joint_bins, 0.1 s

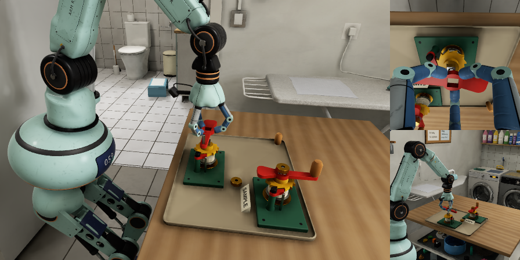R joints 11 10 116 3 44 -74, 390 -78 115, 1 0 -100, 49 87 0, 30, tips 0 -22 132, 15 7 132, -26 14 132. Torso joints 221. Base. Camera 437 -735 479, -10 87 -48, 99 13 2

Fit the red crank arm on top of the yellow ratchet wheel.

129 128 129 128 127 123 27 128 128 128 128 128 128 128 128 128 128 128 128 128
